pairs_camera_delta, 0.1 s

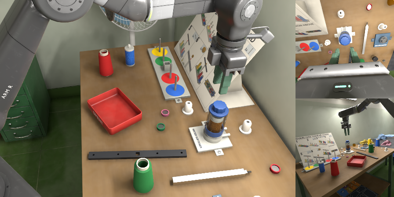R 196 -38 741, 0 74 68, 18 66 -73, 34. Base. Camera 703, -1 -73 -68

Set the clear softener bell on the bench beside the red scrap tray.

position x=+6 y=+11 z=+10 rotation rx=+0.2 ry=+4.9 rz=+4.5 grip=+21 | base forward=+0 left=+0 turn_left=+0.0
